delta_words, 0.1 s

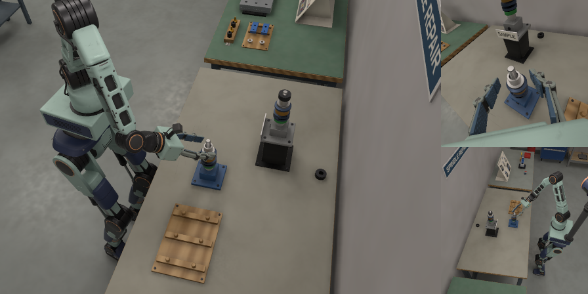R -57 1024 848, 72 58 39, 48 -1 -88, 72. Base. Camera 2061, 0 77 64, 100 0 0

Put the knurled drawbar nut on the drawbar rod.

R left 17 up 10 near 26 tipright 1 B500500500
